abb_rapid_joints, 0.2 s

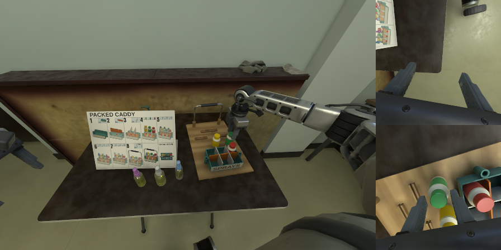R joints 60 61 -67 87 -104 85 -53, 462 -375 89, 0 0 -100, -97 23 0, 41. L joints 97 71 -88 119 -84 97 -69, 370 301 241, 0 0 -100, -90 44 0, 75. Torso joints 397. Base. Head -19 41. Camera 120 -27 528, 71 -25 -66, -33 -95 0
T_ROB_R: MoveAbsJ [59.7,61.0,-67.1,87.1,-103.8,85.3,-53.2], vmax, fine, tool0;
T_ROB_R: g_MoveTo 40.9;
T_ROB_L: MoveAbsJ [97.0,71.4,-88.1,118.5,-83.8,96.7,-68.5], vmax, fine, tool0;
T_ROB_L: g_MoveTo 75.4;
Set_torso [396.6];
Set_base [0.0,0.0,0.0];
Set_head [-19.0,41.3];

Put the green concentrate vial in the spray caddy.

T_ROB_R: g_MoveTo 0.9;
Set_base [-0.1,0.0,0.0];
